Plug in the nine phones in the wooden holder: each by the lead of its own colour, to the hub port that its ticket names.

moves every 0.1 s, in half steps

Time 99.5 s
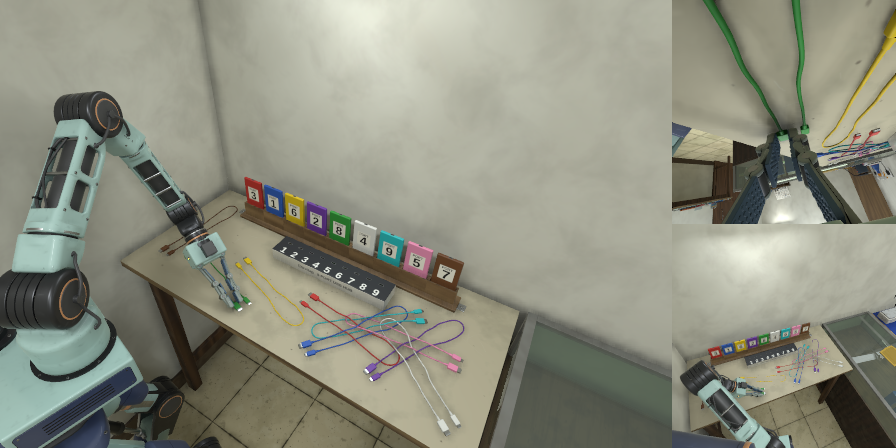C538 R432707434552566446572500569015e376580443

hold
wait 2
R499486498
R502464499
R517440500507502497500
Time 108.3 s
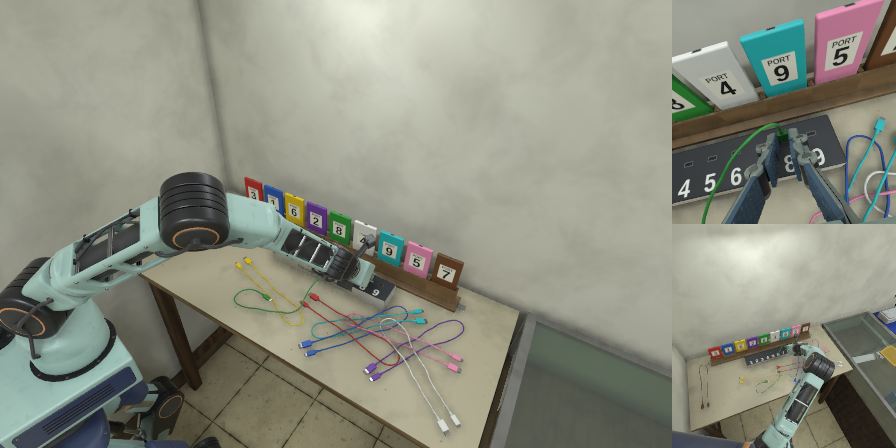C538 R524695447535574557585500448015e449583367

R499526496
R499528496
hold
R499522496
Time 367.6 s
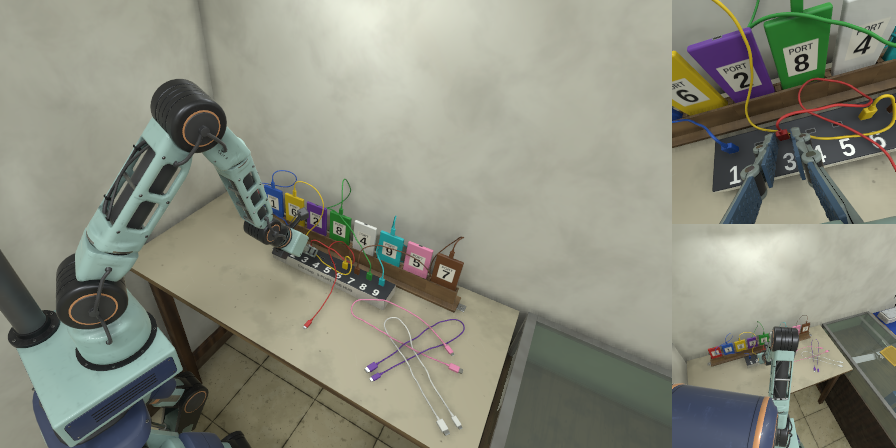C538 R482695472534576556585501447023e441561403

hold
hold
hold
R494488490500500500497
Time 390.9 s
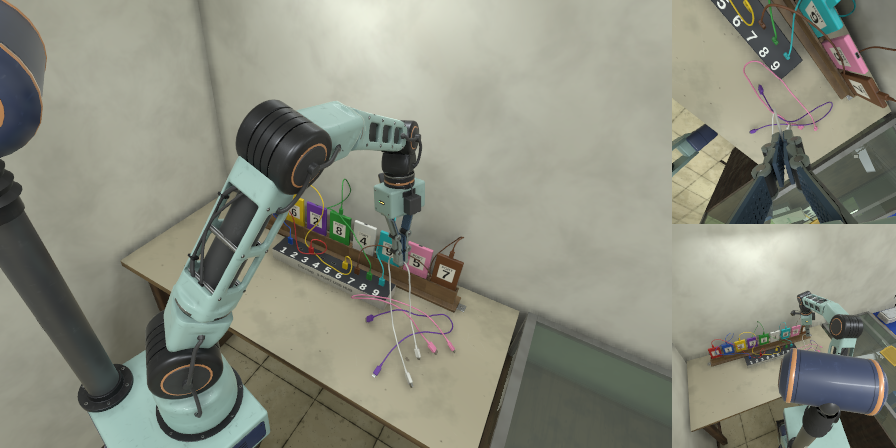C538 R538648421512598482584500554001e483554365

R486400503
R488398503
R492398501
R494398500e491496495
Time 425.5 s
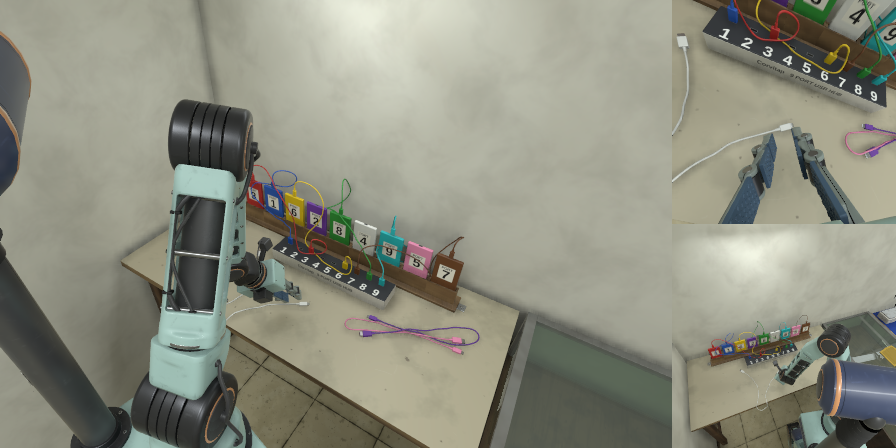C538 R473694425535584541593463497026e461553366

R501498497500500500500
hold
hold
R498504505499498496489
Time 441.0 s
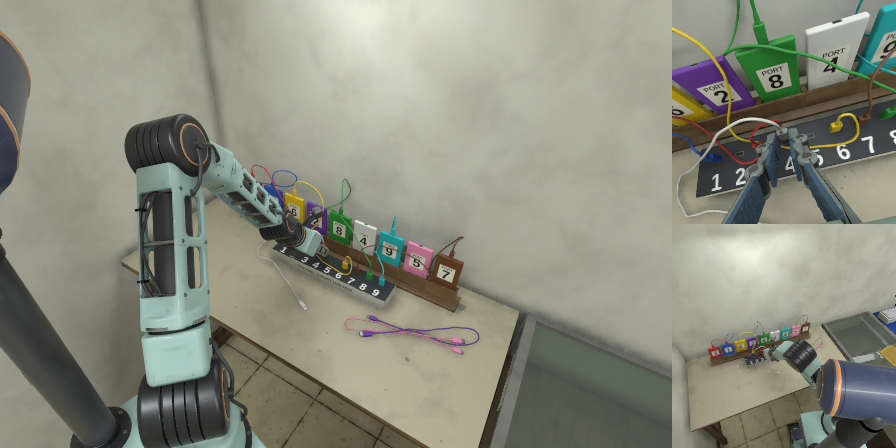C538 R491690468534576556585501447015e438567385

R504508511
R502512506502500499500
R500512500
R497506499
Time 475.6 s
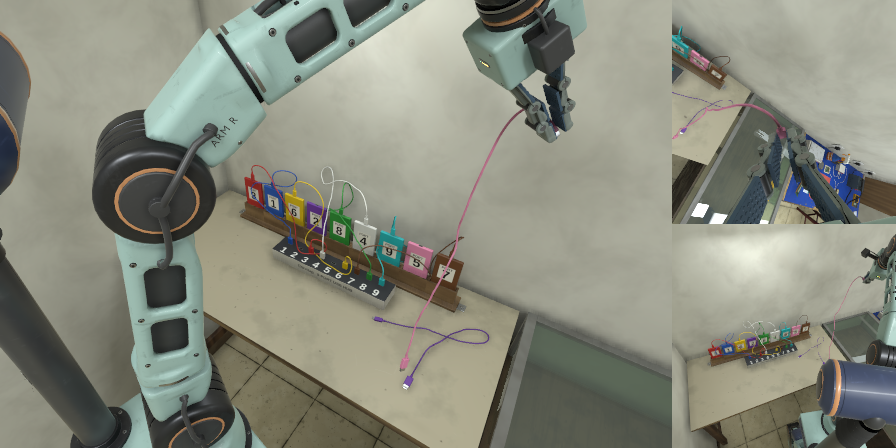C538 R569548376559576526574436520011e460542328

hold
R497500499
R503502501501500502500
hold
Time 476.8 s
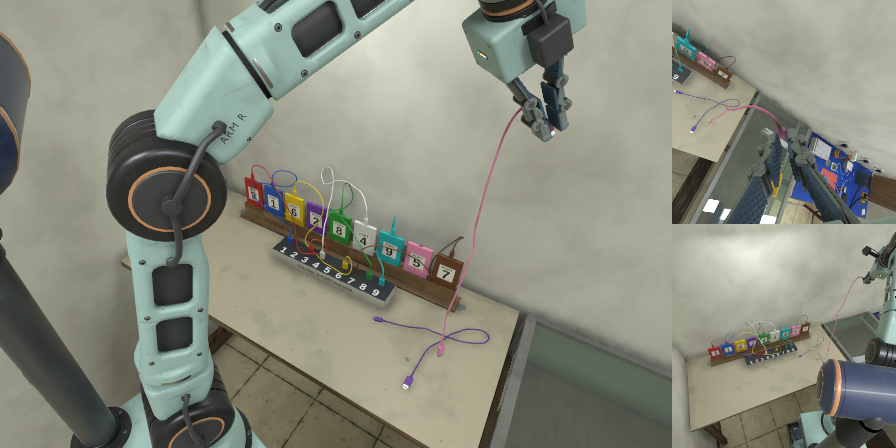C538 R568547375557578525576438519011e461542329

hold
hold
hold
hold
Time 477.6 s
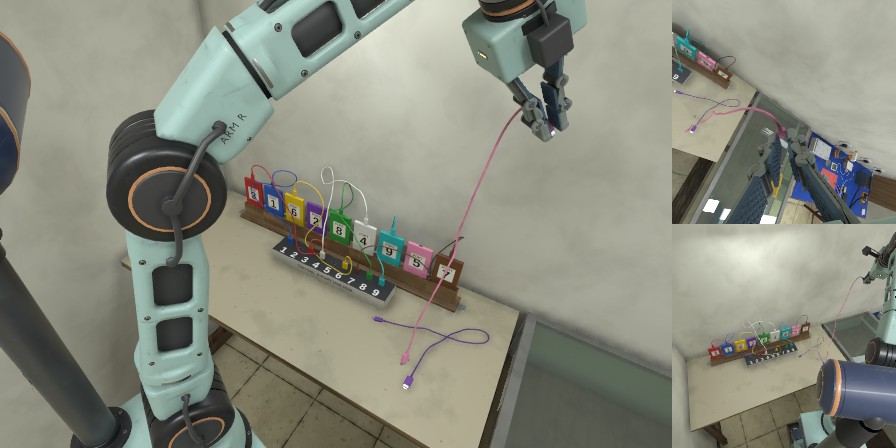C538 R568547375557578525576438519011e461542329

hold
hold
hold
hold
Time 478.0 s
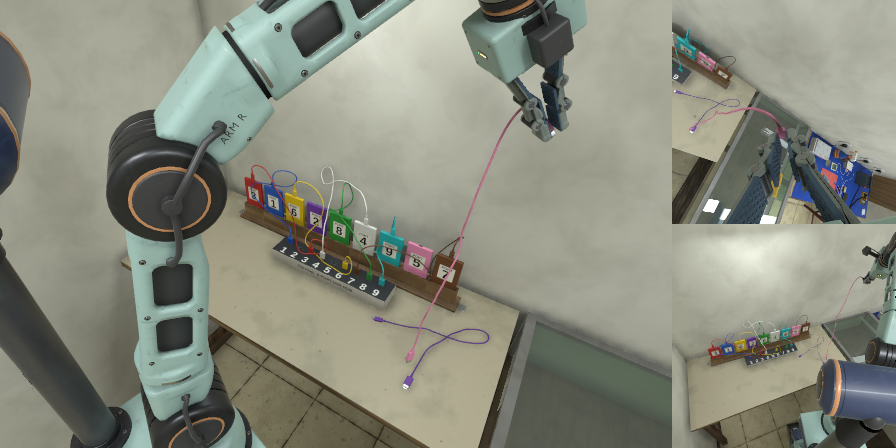C538 R568547375557578525576438519011e461542329

hold
hold
hold
hold
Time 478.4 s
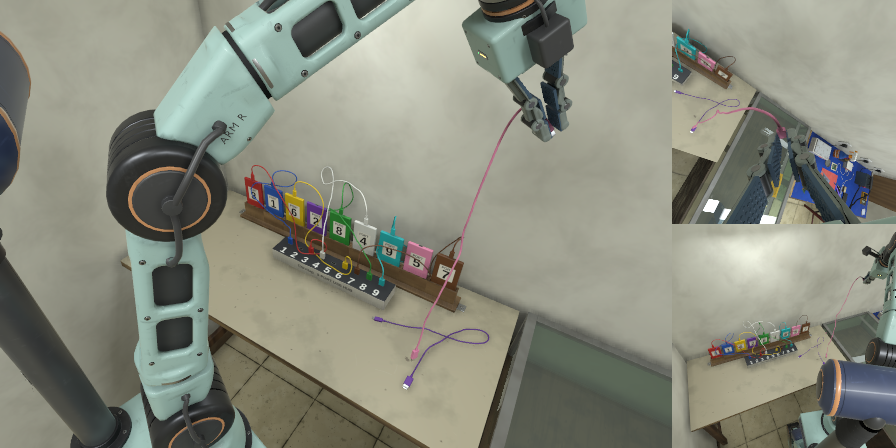C538 R568547375557578525576438519011e461542329

hold
hold
hold
hold
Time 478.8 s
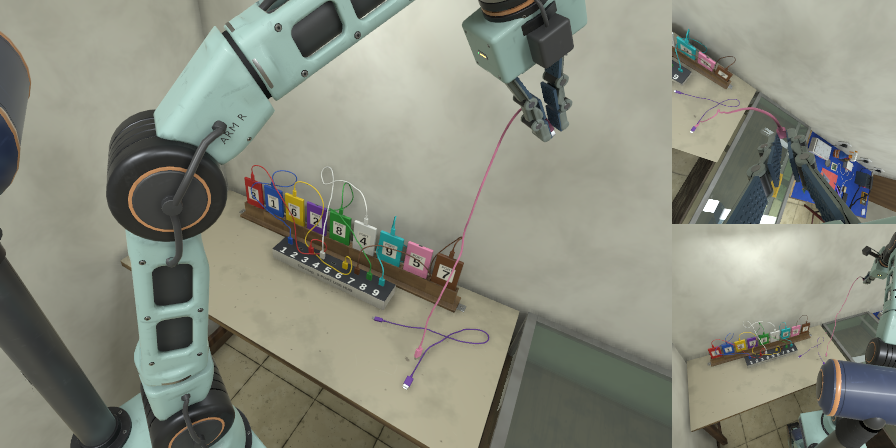C538 R568547375557578525576438519011e461542329

hold
hold
hold
hold
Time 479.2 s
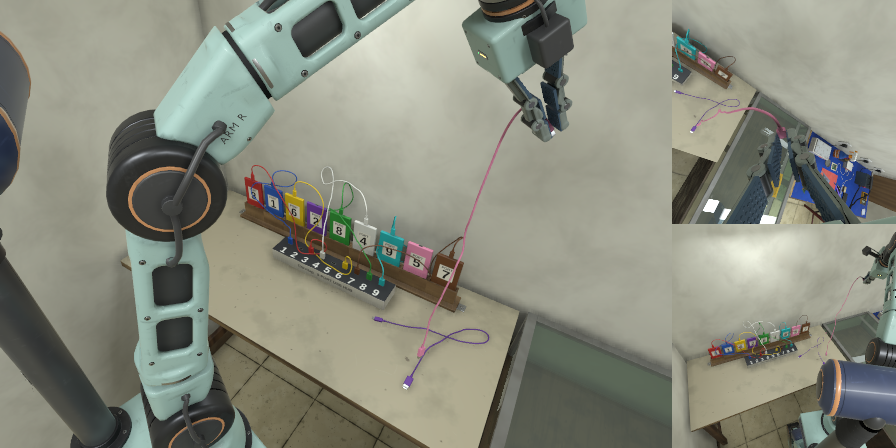C538 R568547375557578525576438519011e461542329

hold
hold
hold
hold
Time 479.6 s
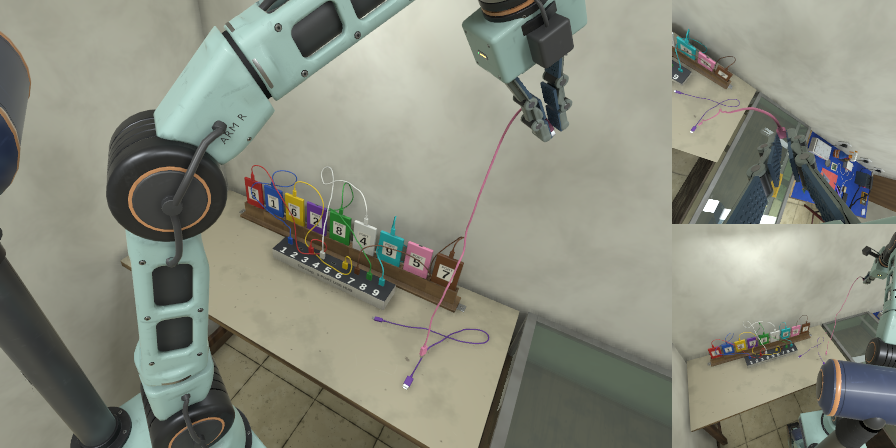C538 R568547375557578525576438519011e461542329

hold
hold
hold
hold
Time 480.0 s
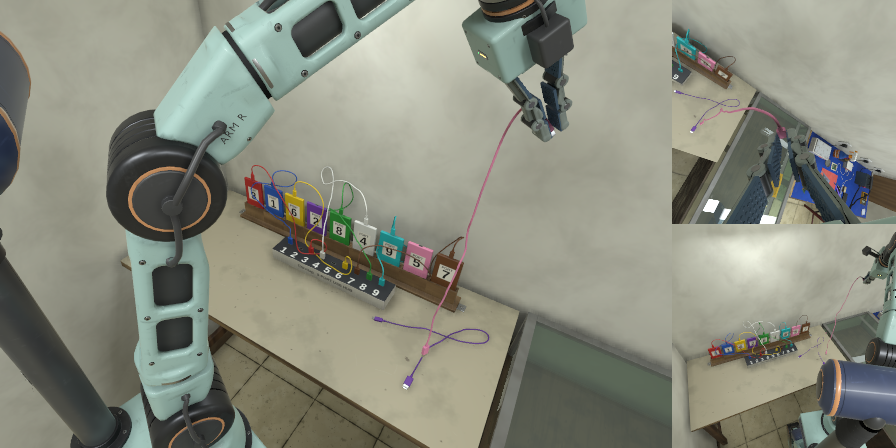C538 R568547375557578525576438519011e461542329

hold
hold
hold
hold
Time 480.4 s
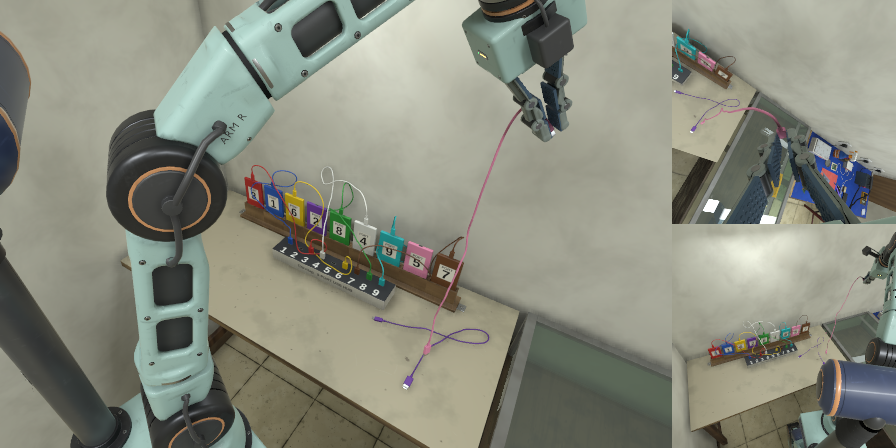C538 R568547375557578525576438519011e461542329

hold
hold
hold
hold
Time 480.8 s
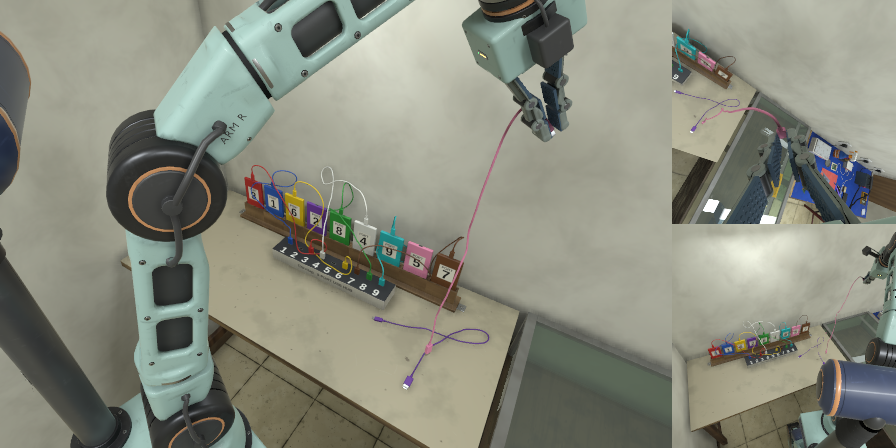C538 R568547375557578525576438519011e461542329

hold
hold
hold
hold
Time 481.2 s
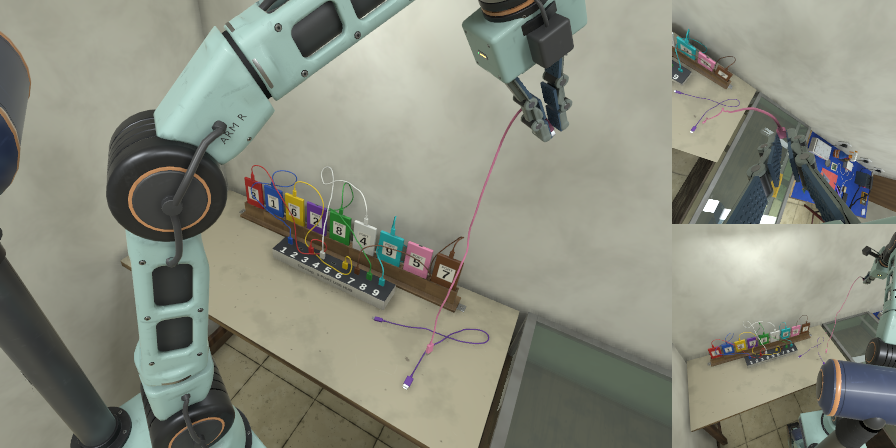C538 R568547375557578525576438519011e461542329

hold
hold
hold
hold
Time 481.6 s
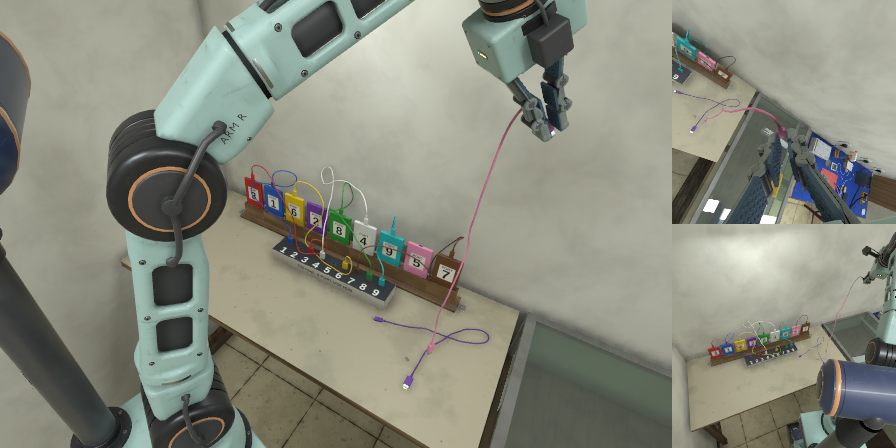C538 R568547375557578525576438519011e461542329

hold
hold
hold
hold
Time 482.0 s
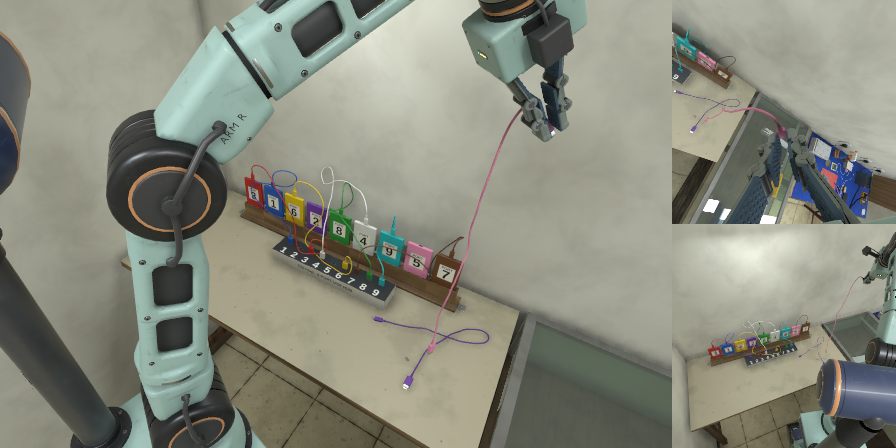C538 R568547375557578525576438519011e461542329

hold
hold
hold
hold
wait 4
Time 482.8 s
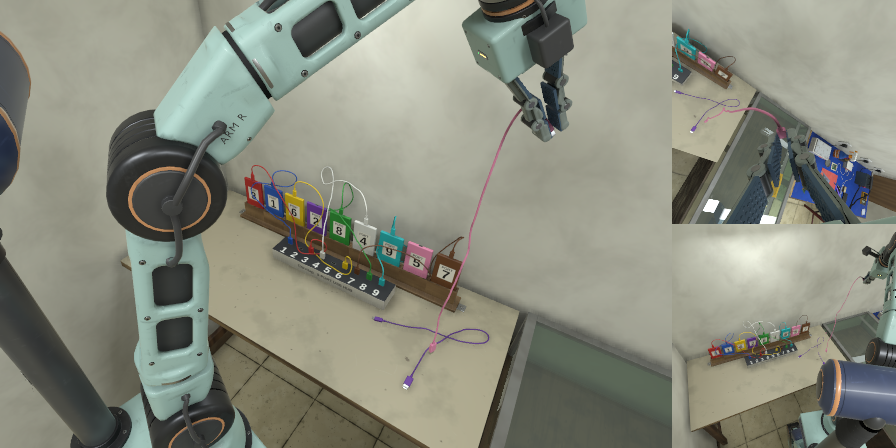C538 R568547375557578525576438519011e461542329

Re494500507
hold
hold
R502502499
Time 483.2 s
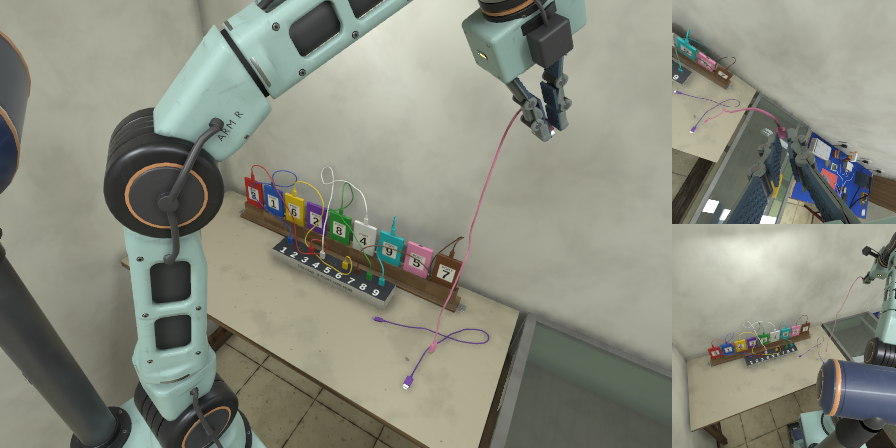C538 R567547375557578525576438519011e461542330

Re497500510
hold
hold
Re496502510
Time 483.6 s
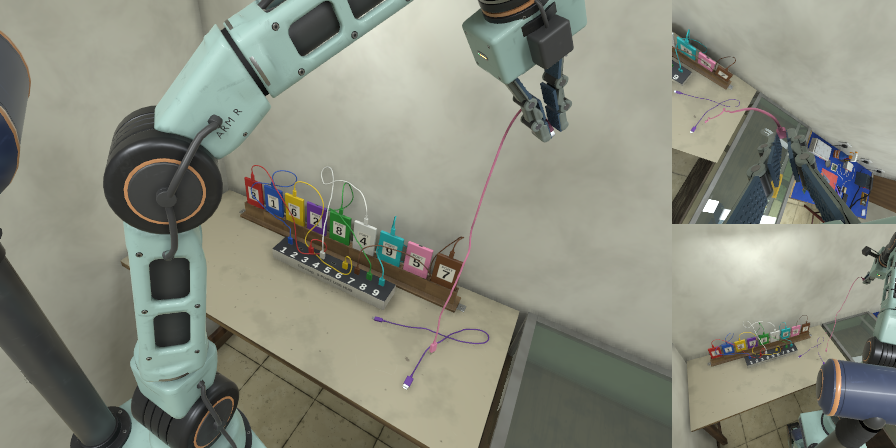C538 R568547376557578525576438519011e460542331

R495500498
R474500504
R453502502499502503500
R428502503499502507500
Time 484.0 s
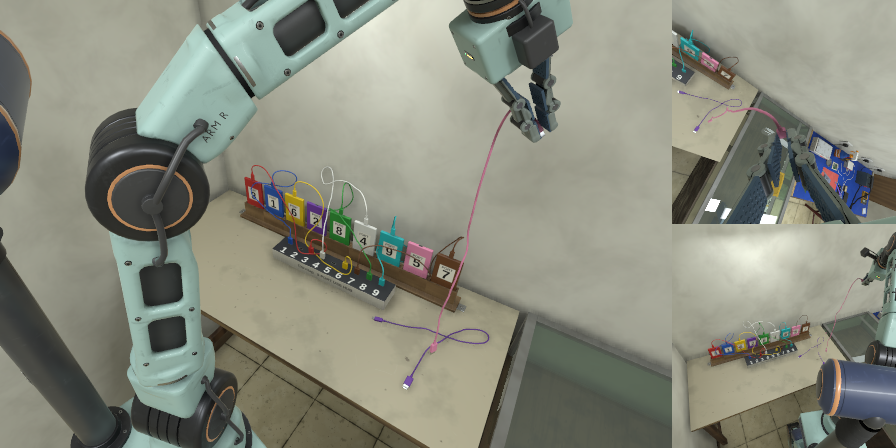C538 R562547376557578525577439519011e457542327

R411506508498502512500
R398506509497504519500
R394508510496506523500
R393514517497506525500e499502481
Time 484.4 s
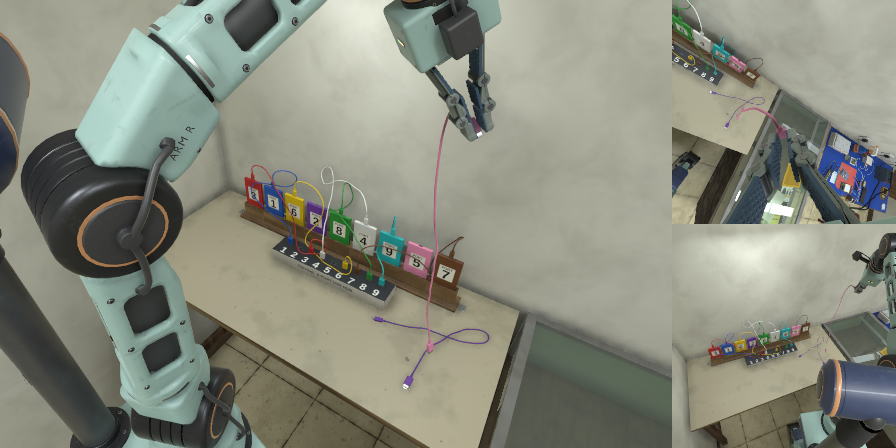C538 R541549377548585522584448517011e453541317

R397522522499508524500
R409540532498510522500
R431558547498512522500
R464576560500512522500
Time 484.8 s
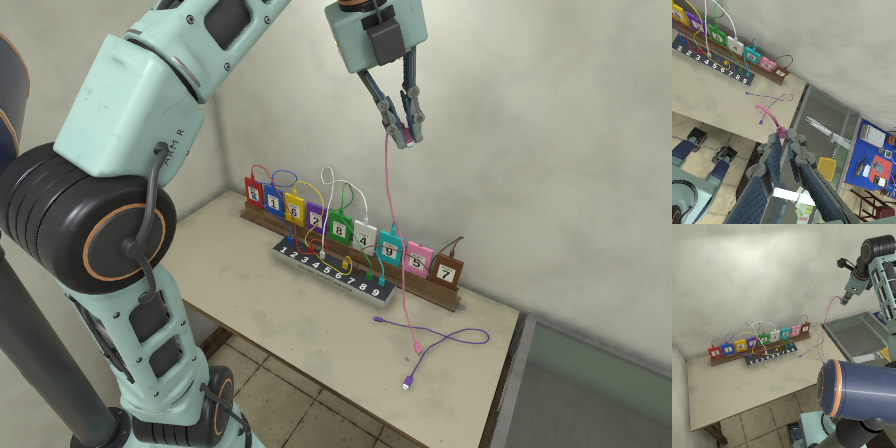C538 R522557384536592517592462512011e453542314

R497584562502512521500
R520586561503514523500
R534582562503516523500
R540584562504518520500
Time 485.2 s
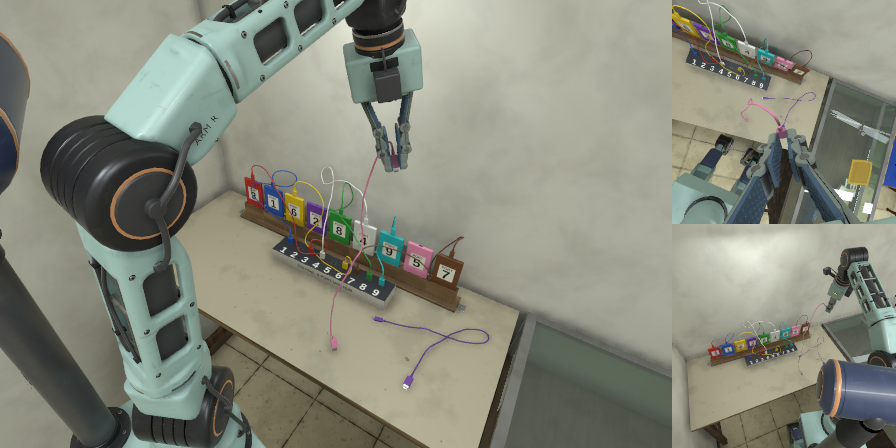C538 R524575397522596515598478501011e455541327

R541584559505520517500
R540582557506520515500
R540582557509520511500
R540584557514520507500
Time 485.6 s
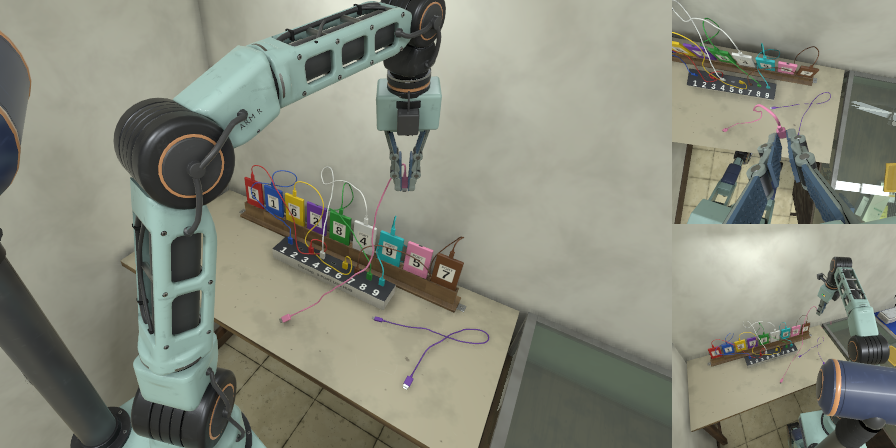C538 R533593410512598516598490485011e459544343

R540584557519520503500
R538584556521520498500
R536584557526520494500
R534584558529520491500
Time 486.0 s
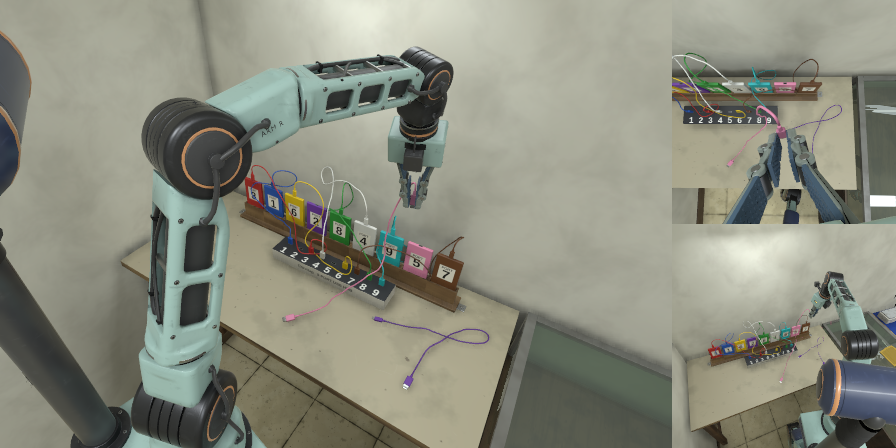C538 R541613423515595528595495469011e462546348

R533584556530518490500e495500509
R532588558534516488500
R532588558533514487500
R532586554532514487500
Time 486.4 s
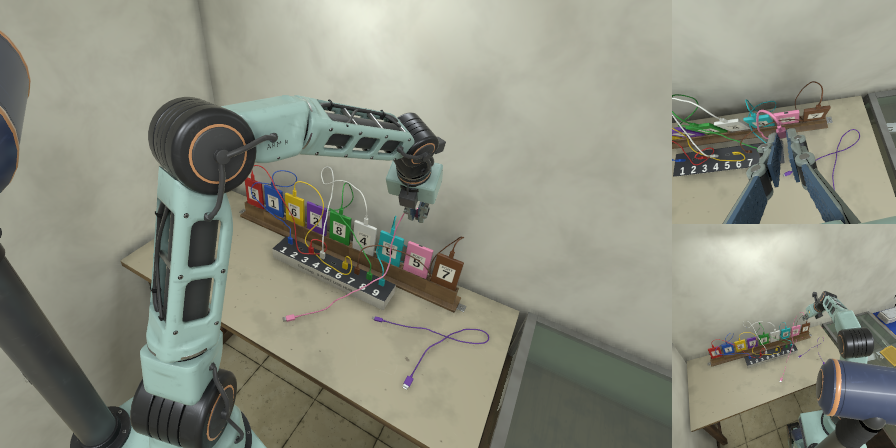C538 R548632435526585546590497456011e463547352

R530586553528512489500
R529588551522508491500
R527586545519506493500
R522576534511504496500
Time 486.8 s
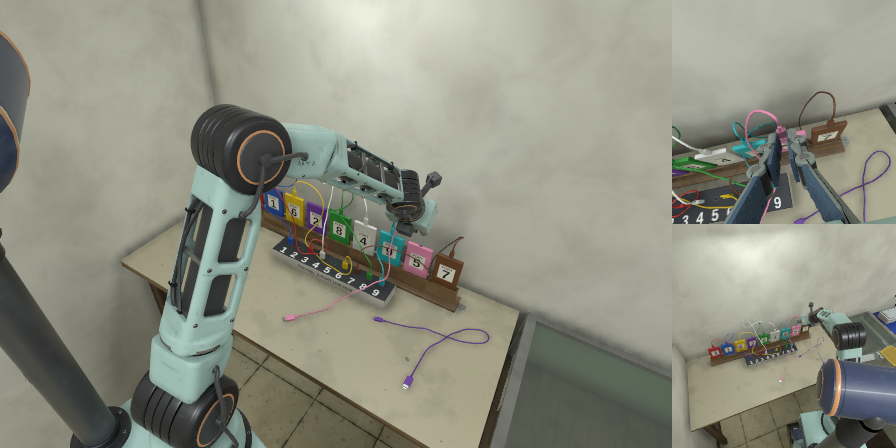C538 R555652445535574557586500448011e473552359

R515560526506502498500
R509544522e532522520
R506528515e517516515
R501512508e507508506
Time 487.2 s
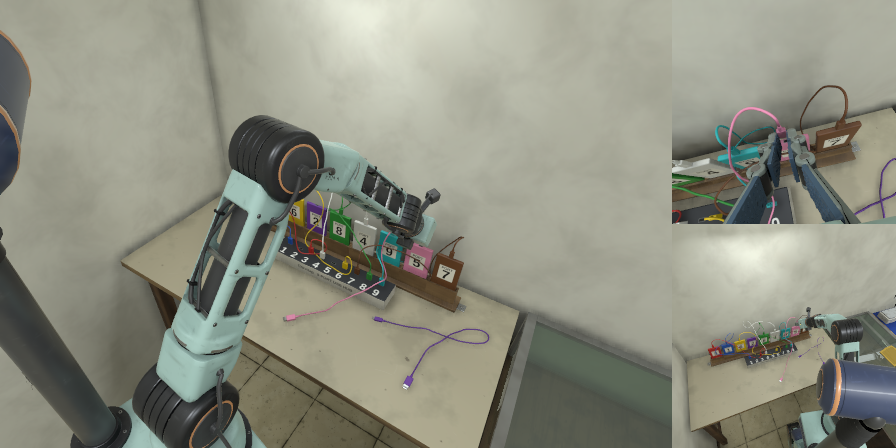C538 R558662449536573558585500447011e481557363

hold
hold
hold
hold
R503508501501500497500
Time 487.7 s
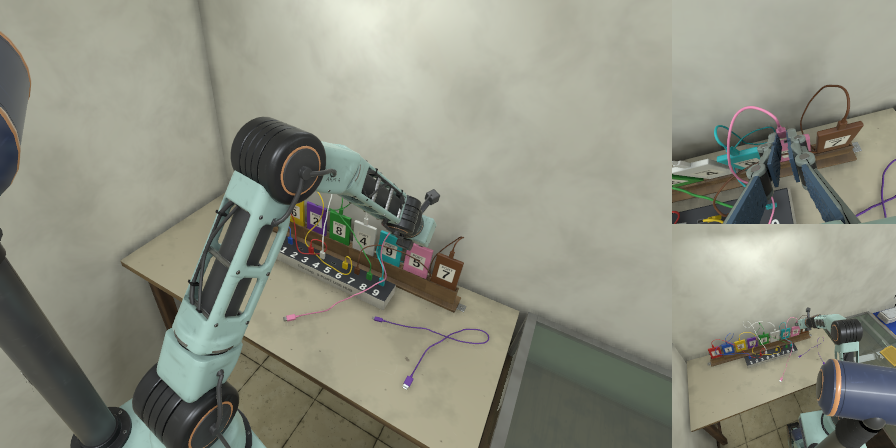C538 R558663450536573558585500448011e481557363

R503518501503500497500
R504520499
R502516499
R500516500
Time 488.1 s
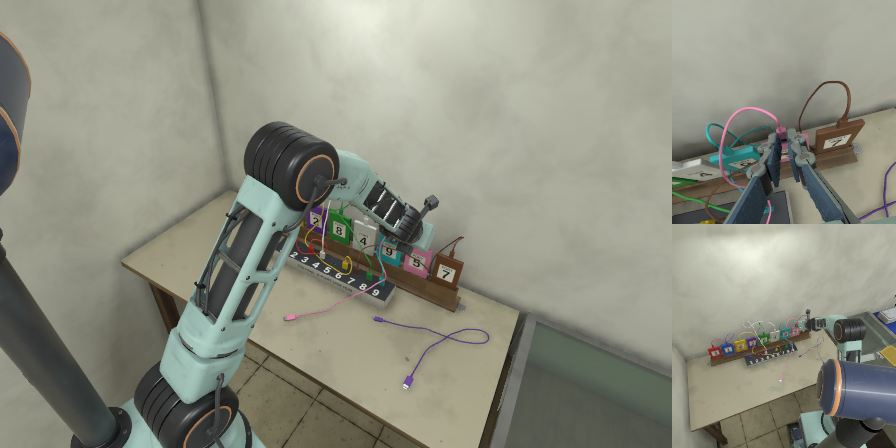C538 R558666449537572559585499448011e486558361

R500514500
hold
R499506498500500500500
hold
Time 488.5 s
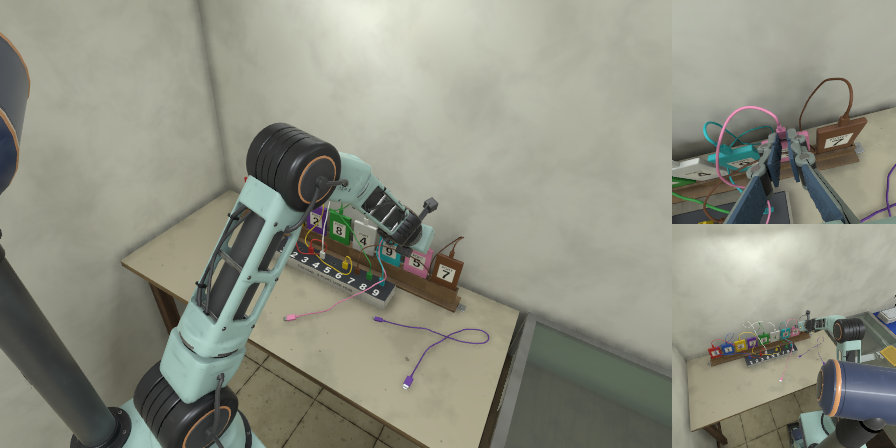C538 R558668450537571560585499448011e486559362

hold
R500510500
R499514498
R499520498
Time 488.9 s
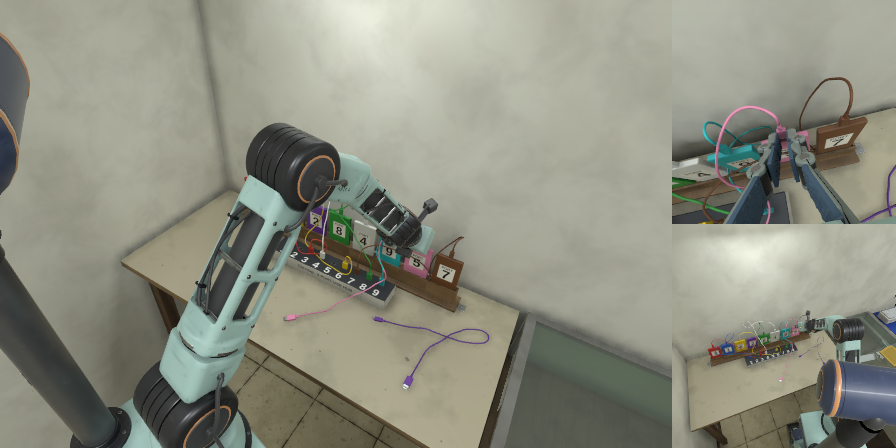C538 R558668449537571560585499448011e486559362

R497524499
R499526498
hold
R499522498
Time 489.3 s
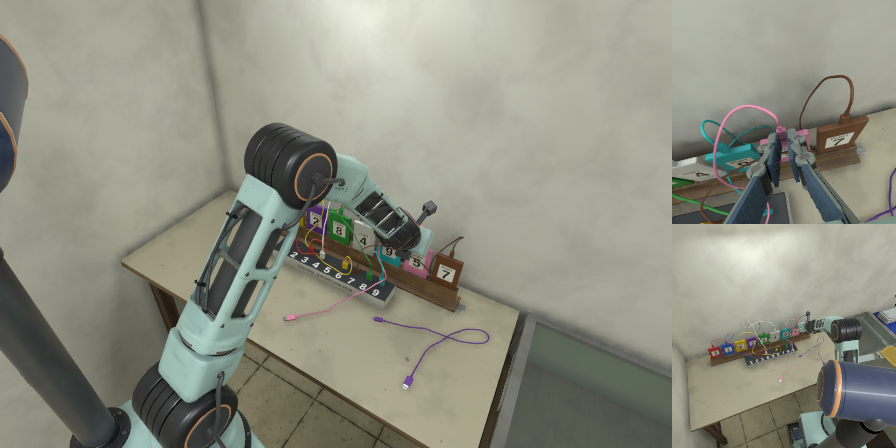C538 R558669449538570561585499448011e485560364

R499520498
R497512499
R499504498
R500500500
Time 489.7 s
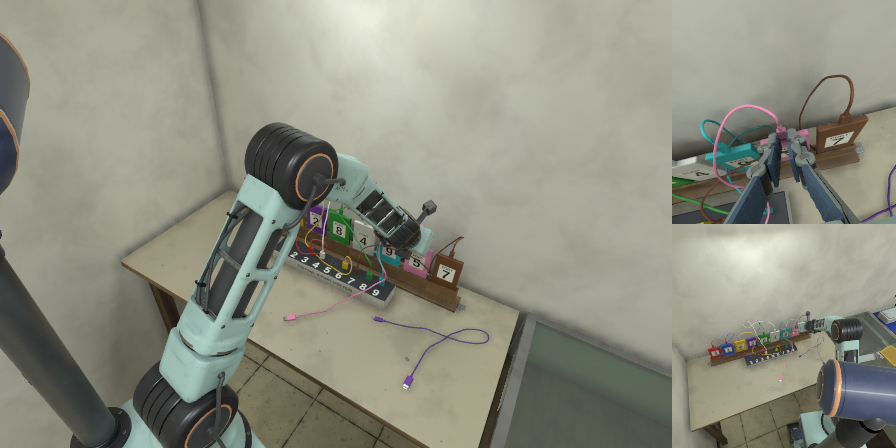C538 R558669449537571560585499448011e486559363

R500496500
R500494500
hold
hold
